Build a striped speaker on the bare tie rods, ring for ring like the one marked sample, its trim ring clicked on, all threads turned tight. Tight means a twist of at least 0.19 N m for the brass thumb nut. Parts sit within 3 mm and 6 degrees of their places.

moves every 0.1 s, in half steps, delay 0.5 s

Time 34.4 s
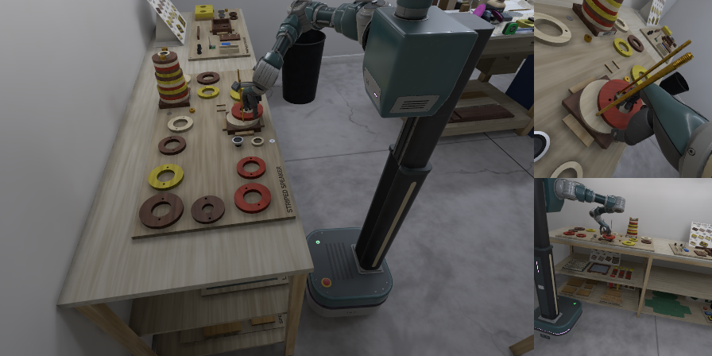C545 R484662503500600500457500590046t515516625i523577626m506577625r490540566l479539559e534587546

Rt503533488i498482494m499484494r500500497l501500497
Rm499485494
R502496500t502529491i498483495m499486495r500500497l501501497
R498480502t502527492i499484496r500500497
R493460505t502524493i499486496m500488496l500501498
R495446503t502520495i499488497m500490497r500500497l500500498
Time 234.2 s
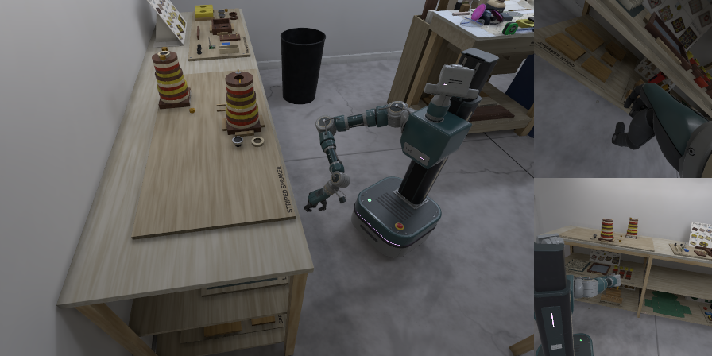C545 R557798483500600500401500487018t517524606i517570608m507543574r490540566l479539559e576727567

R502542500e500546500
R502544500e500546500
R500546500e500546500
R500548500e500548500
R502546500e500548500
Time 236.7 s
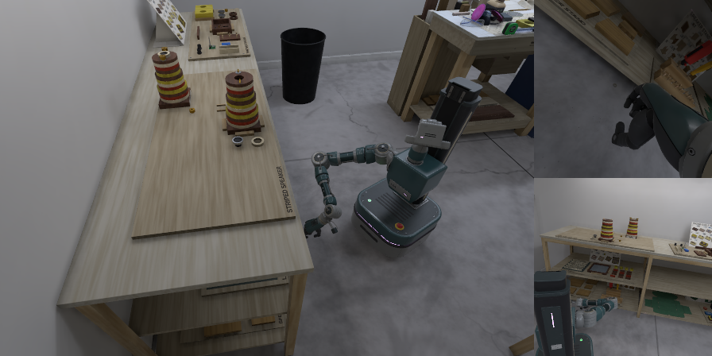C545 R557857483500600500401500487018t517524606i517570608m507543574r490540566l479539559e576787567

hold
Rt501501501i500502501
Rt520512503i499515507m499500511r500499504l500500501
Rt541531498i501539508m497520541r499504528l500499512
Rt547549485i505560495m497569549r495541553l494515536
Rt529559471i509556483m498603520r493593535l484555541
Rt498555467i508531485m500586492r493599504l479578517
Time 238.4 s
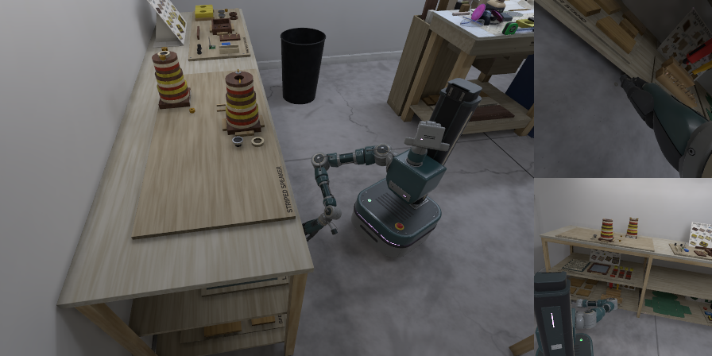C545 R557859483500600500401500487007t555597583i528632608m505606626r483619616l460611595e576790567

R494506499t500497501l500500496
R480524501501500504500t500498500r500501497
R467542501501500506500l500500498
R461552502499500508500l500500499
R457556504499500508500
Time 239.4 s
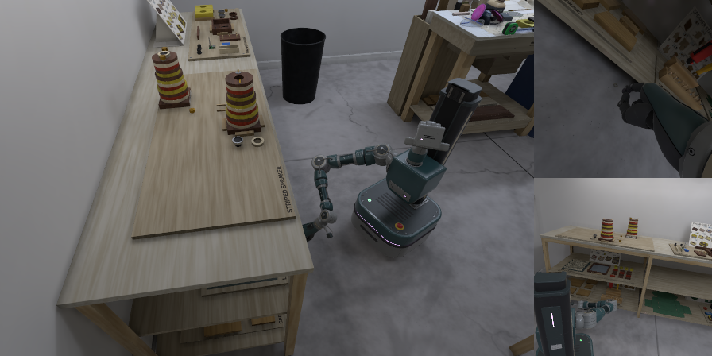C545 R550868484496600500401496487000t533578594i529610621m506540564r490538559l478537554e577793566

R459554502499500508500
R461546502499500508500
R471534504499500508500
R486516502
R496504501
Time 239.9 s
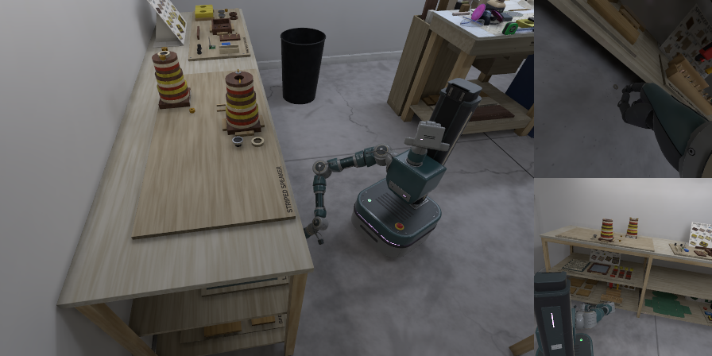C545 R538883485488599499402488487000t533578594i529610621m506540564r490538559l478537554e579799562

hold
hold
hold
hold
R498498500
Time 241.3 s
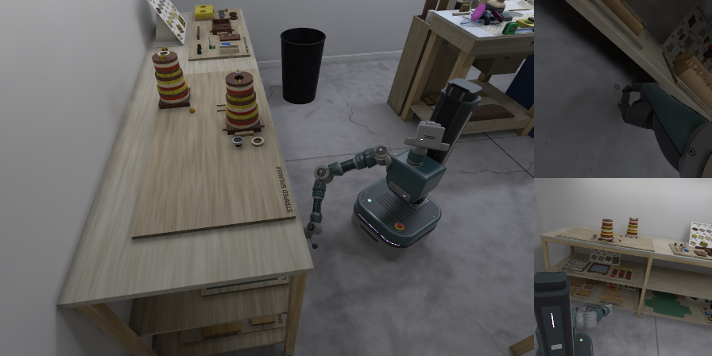C545 R530892486483599498402483487000t533578594i529610621m506540564r490538559l478537554e581805558

R496514499
R498512500
R498508500
hold
hold
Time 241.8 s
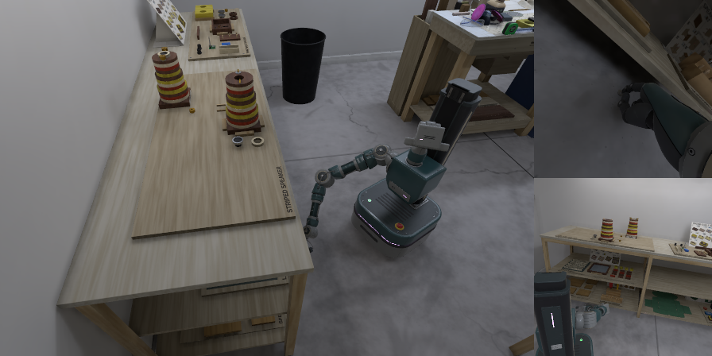C545 R523896482483599498402483487000t533578594i529610621m506540564r490538559l478537554e582806550

hold
R516502502i500498501
R532502505
R540502506
R540502506e500498516
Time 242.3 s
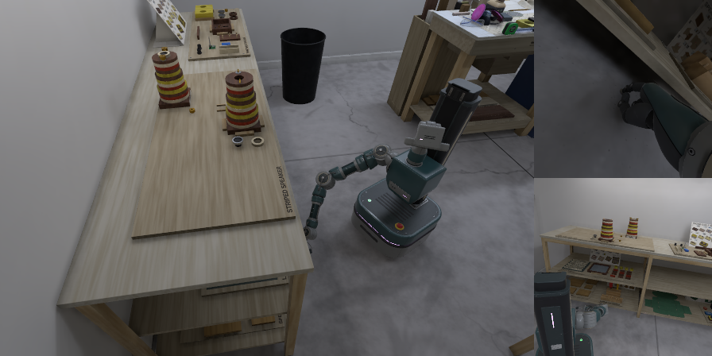C545 R522898481482598498402482487000t533578594i529611621m506540564r490538559l478537554e583808548

R540502506i499495502
R539502508
R539502508
R542502506i500495502
R542502506i500494502
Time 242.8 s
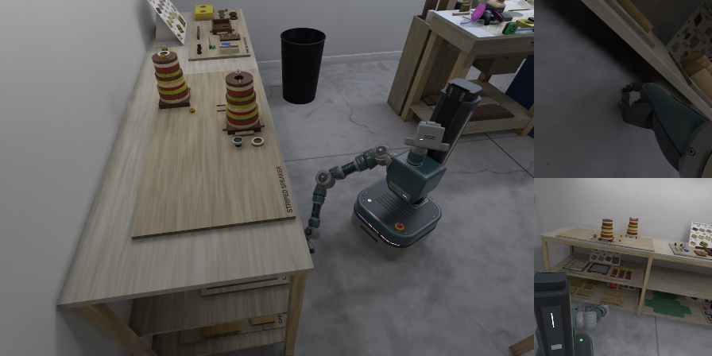C545 R527898482482598498402482487000t533578594i529612620m506540564r490538559l478537554e583808551

R540502506
R540504506
R542504506i500494502e503502508
R542504506e501500508
R536500505
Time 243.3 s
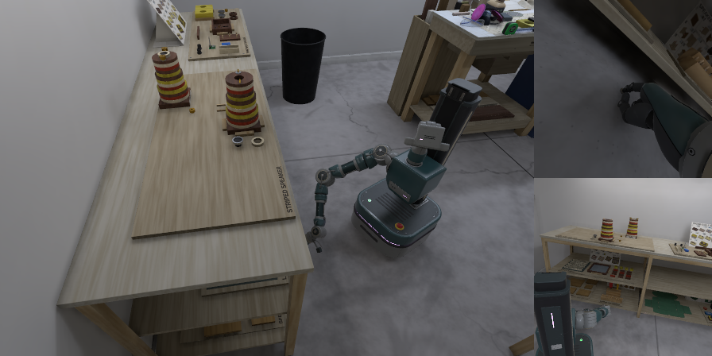C545 R537898483482598498403482487000t533578594i529612621m506540564r490538559l478537554e583809555

R521488505i499494502
R504474503501500496500
R481468495501500492500
R464470487502500488500i500503499
R450476485504500484500i500505499
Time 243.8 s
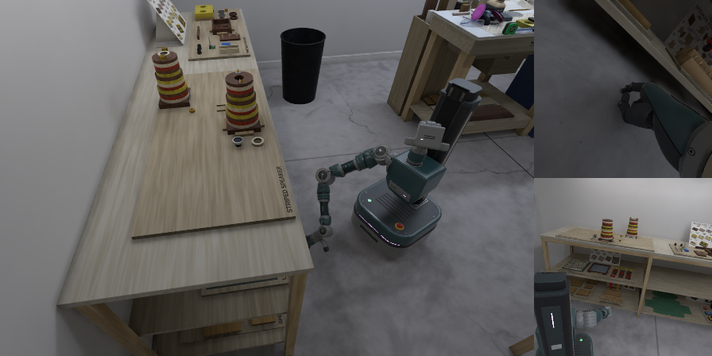C545 R547898484482598498403482487000t533578594i529611621m506540564r490538559l478537554e584810558

R446480482503500482500e483472475
R448482482502500484500i500502499
R456484483502500486500
R475490492
R490494499500500498500
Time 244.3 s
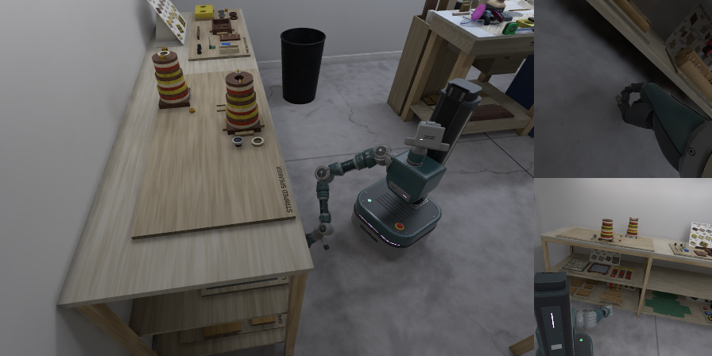C545 R546893484487599499402487487000t533578594i528605623m506540564r490538559l478537554e582807559

R500498500
hold
hold
Rt500494508i498500500m500500501
Rt497473524i494499502m500501503r500500501l501500501
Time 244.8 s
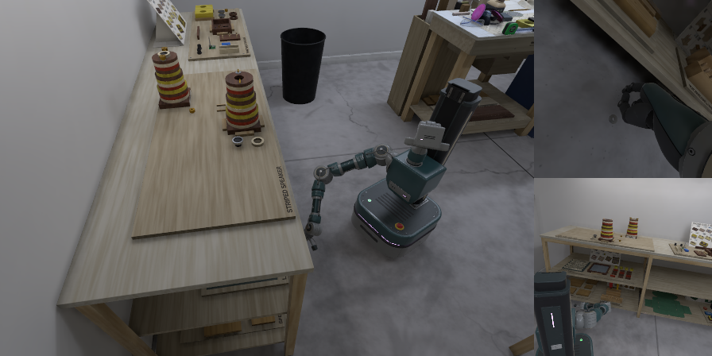C545 R534889480500600501401500487000t533578594i528610621m506540564r490538559l478537554e579801553

Rt490436532i491497502m500501506r500501503
Rt487425522i491496502m500502509r500502506l501501503
Rt486439507i493496501m501502507
Rt490463496i495498500l500502504
Rm500501502l500501503
Ri499500500m500501501r500501501l501500501
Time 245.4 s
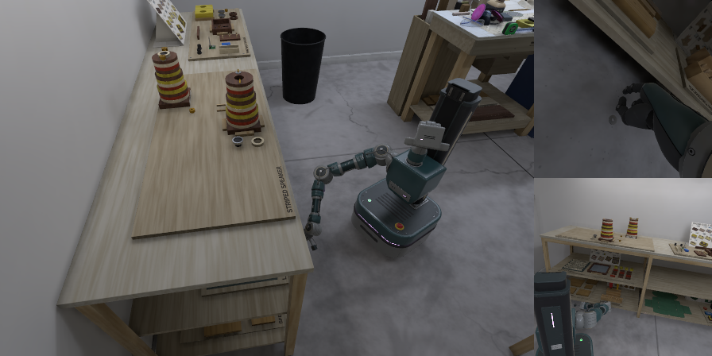C545 R534888480500600501401500487000t532564610i525610622m506541566r490538559l478537555e579801553

Rr500501501l501500501
hold
Rr500500501
Rt500511502i500489502
Rt500516501i500483500
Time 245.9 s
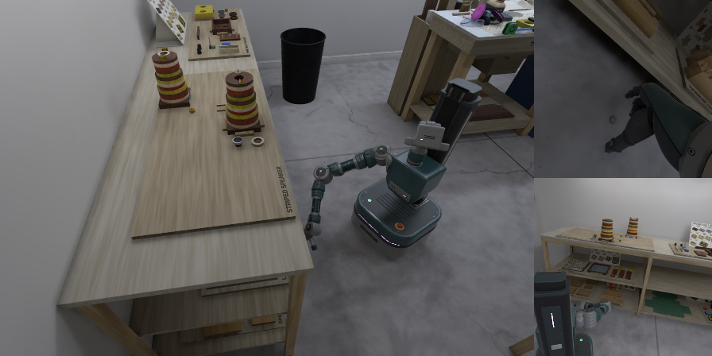C545 R534889480500600501401500487070t516489623i515605623m506543574r490540565l478539559e579801553

Rt500517497i500484497
Rt500513492i500488490
Rt501512484i501489484
Rt500509486i501489487
Rt500511490i501490492
Rt499505498i499500500
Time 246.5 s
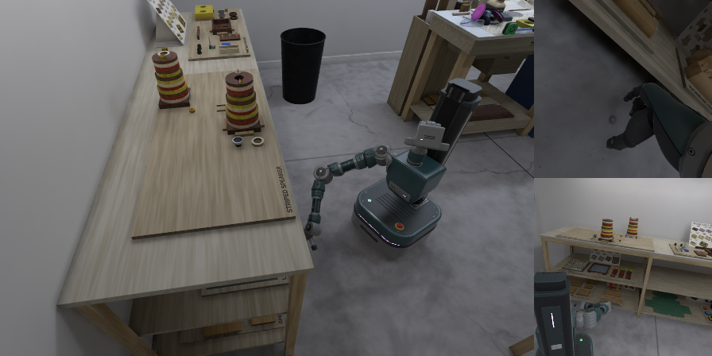C545 R534889480500600501401500487053t515500624i515592625m506544574r490540566l479539560e579801553

Rt501509497i501493497m500500498r500500498l500500498
Rt501503499i501496499m499500500r499500500l500501500
Ri501495499l500501500
Rt500500501m500500501r500500501l500500501
hold
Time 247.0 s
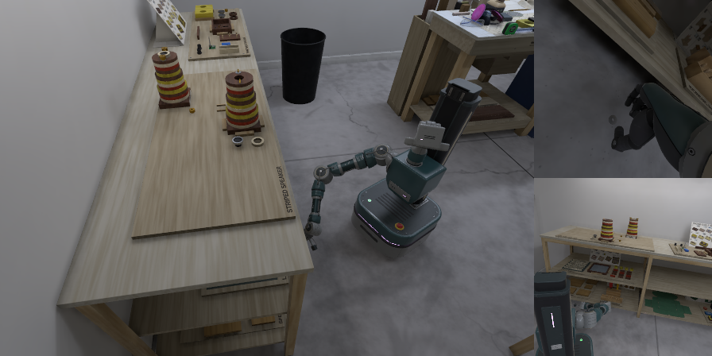C545 R534889480500600501401500487026t516518607i516574608m506544574r490540566l479539560e579801553

Rt500503499i501495499m501500499r500500499l500500499
R500500500t501501499i499500500m500500501r500500501l501500500
R500504500i499501500m500500501r500500501
R500508500i499503501m500500501r500500501
R500508500
R500506500t499500500
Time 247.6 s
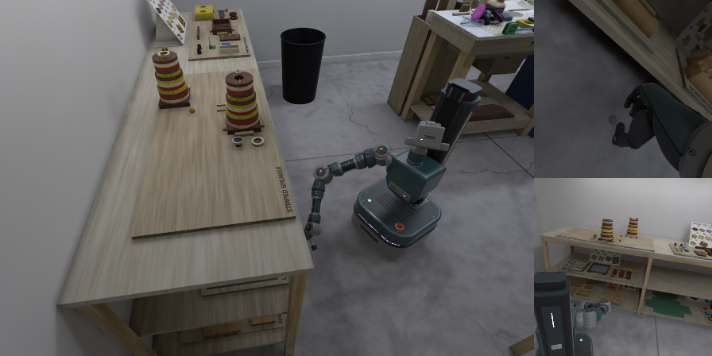C545 R534889480500600501401500487019t517523607i517570607m506544574r490540566l478539560e579801553

hold
hold
R500498500
hold
R502506500
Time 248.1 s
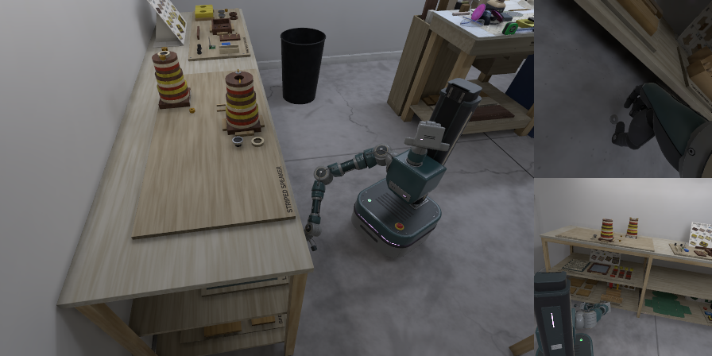C545 R534890480500600501401500487018t517524606i517570608m506544575r490540566l479539560e580802553

R502518502
R502528502
R502530502
R502526500
R500518498
R500510500
hold
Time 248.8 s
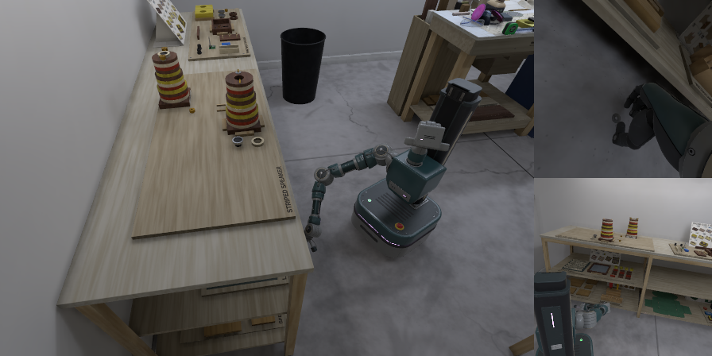C545 R534893480500600501401500487018t517524606i517570608m506544575r490540566l479539560e580804552

hold
R504502501
Rt501502501i500498501
Rt501508501i501492501
Rt500504500i500499500m500500499
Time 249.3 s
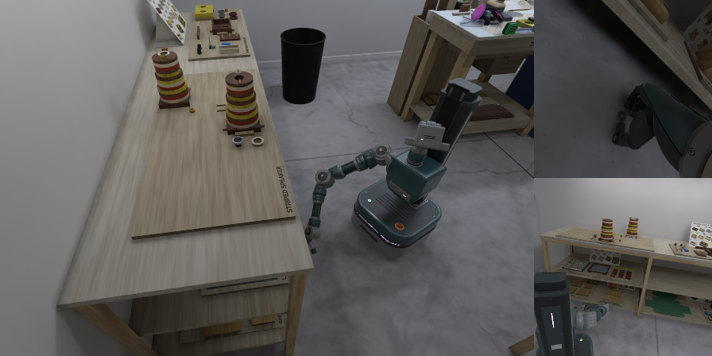C545 R534898480500600501401500487018t517524606i517569607m506544575r490540566l479539560e582807550

R504502501t500503499i500497499m500500498r500500498l500500498
Rt500503498i500497498m500500497r500500497l500500497
Rm500500497
Rm500500497r500500497l501500497
Rt500502500i500498500m500500497r500500497
Rt501502500i500498500m500500497l501500498
Rm500500497r500500497l500500498
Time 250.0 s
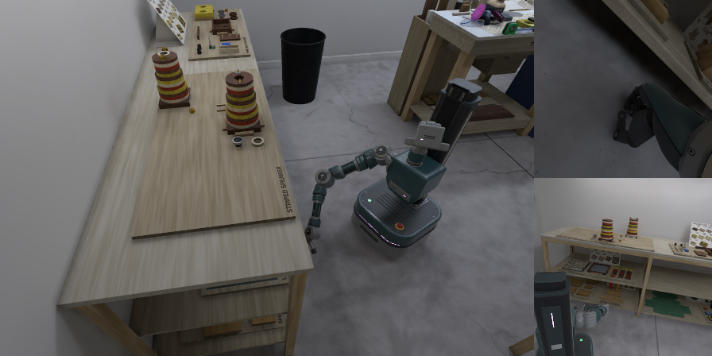C545 R535898480500600501401500487011t517529606i517566607m506544573r490540565l479539559e582807550

Rt501503500i501497500m500500497l500500498
R500498500m500500497r500501497l500500498
R500494500t500503499i500496499m500500497l500501498
R500488500t500504499i500496499e494488501
R500480500t500503499m500501498r500501499l500501499
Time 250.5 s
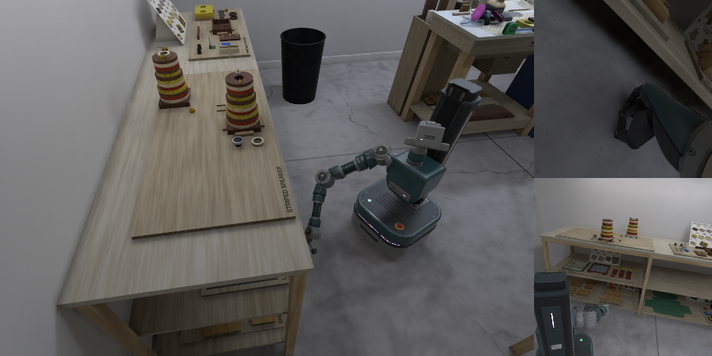C545 R535898480500600501401500487007t517532605i518563606m506544569r490540561l479539555e582807550

R500478500t500502499i500498499m500501500r499502500l500501500
R500480500m500500502r499501501l500500501
R500482500m500500503l500500502
R500488500r500500502
hold
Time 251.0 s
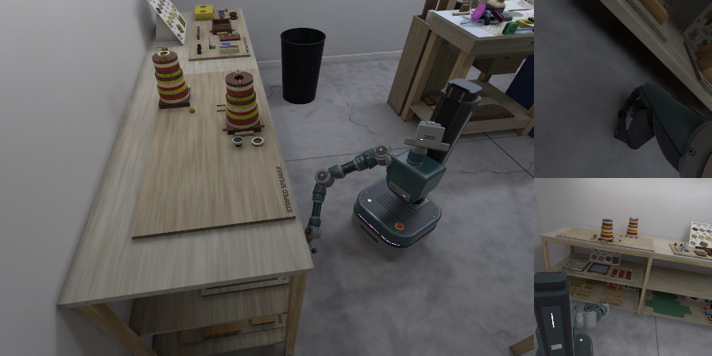C545 R535897480500600501401500487006t517532606i518563607m507544564r490540558l479540552e582806550

R500498500
hold
R502494500m500499501l501499501
R506480501
R512462504500498500500
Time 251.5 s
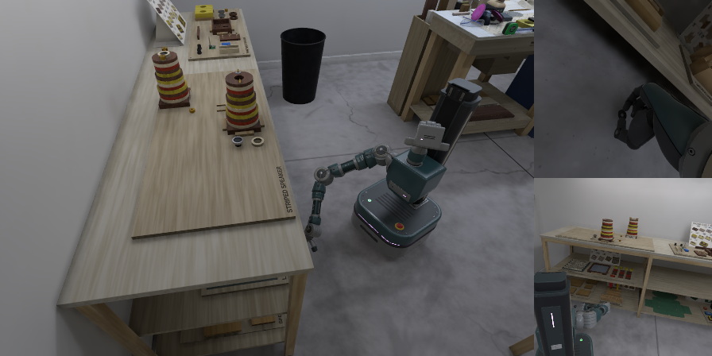C545 R535893480500600501401500487007t517532606i518563607m506544567r490542560l478541554e580803552

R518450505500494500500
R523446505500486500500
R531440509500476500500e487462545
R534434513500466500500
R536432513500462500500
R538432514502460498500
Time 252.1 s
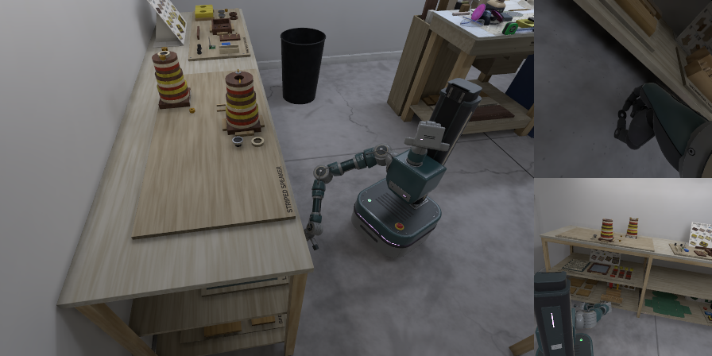C545 R537887480500600501401500486006t517532606i518563607m507543568r490542560l479540555e579802554

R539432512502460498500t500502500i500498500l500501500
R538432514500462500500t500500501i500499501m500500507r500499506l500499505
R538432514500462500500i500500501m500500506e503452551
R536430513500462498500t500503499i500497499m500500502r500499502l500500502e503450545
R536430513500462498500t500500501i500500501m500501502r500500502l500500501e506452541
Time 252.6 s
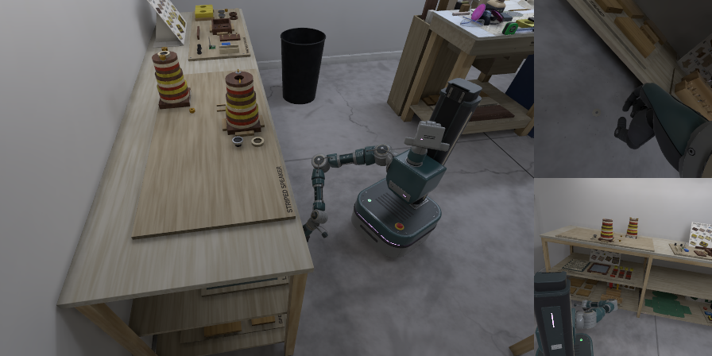C545 R545871483499600500408500461004t517533605i518561606m507543568r490542560l479540555e577792567

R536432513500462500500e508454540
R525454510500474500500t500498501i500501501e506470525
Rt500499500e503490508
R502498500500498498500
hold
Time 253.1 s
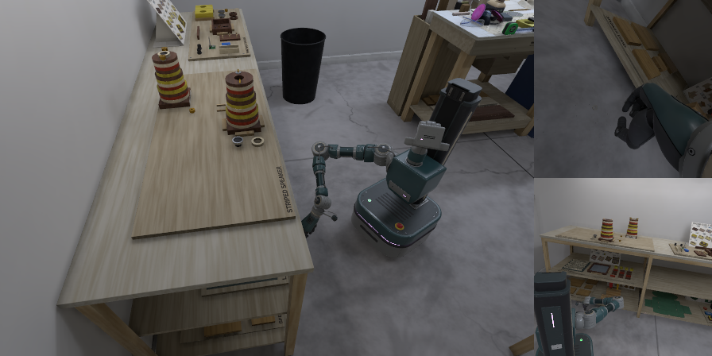C545 R555853486500600500427500431001t518535606i518559607m507543572r490541565l478539559e577780580

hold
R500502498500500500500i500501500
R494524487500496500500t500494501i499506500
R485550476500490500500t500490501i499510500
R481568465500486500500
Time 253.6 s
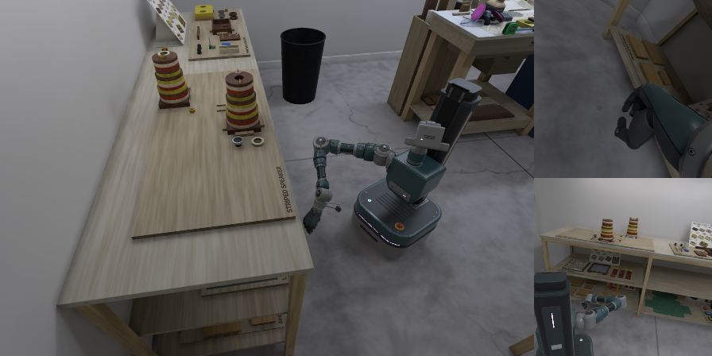C545 R559845488500600500439500421003t517534606i518560608m507544574r490541566l478539560e578774586

R477576462500486500500
R478580460500484500500t499498499
R476580460500484502500e490530442
R477580462498484502500e491528436
R479578467498486502500
R484574473500490500500
